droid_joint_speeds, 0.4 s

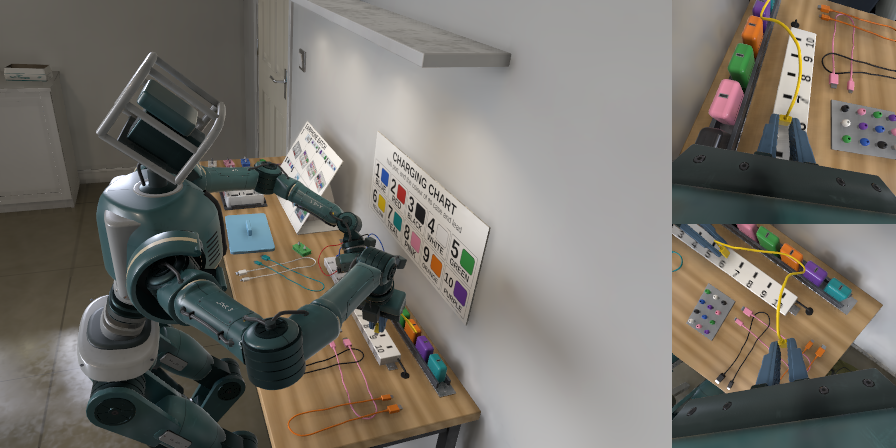R joints 116 67 -112 112 -78 69 -7, 456 -268 174, 22 25 -94, 75 -66 0, 11. L joints 78 27 -94 76 -63 47 -56, 533 -7 47, 2 -69 -72, -100 -1 -1, 16. Torso joints 306. Base. Camera 56 -1061 910, 30 82 -49, 95 -30 6

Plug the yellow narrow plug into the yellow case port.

[0.00, 0.00, 0.00, 0.00, 0.00, 0.00, 0.00, 1.00, -0.02, -0.01, 0.00, -0.03, 0.00, 0.00, -0.02, 1.00, 0.000, 0.000, 0.000, 0.000]
